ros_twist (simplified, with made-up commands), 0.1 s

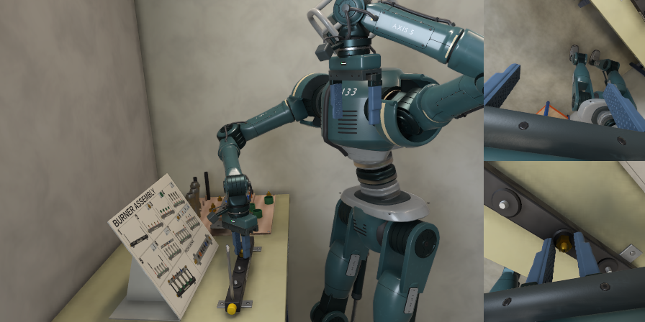R 416 -80 44, -1 0 -100, 33 -95 0, 26. L 290 308 475, 1 0 -100, 0 -100 0, 110. Base. Camera 842 1045 615, -36 -90 -24, -92 39 -8

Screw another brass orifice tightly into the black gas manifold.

right_twist: {linear: {x: -0.001, y: 0.001, z: 0.040}, angular: {x: 0.00, y: 0.00, z: 0.00}}
right_gripper: {position: 0.032}
left_twist: {linear: {x: 0.000, y: 0.000, z: 0.000}, angular: {x: 0.00, y: 0.00, z: 0.00}}
left_gripper: {position: 0.110}
cmd_vel: {linear: {x: 0.000, y: 0.000}, angular: {z: 0.00}}
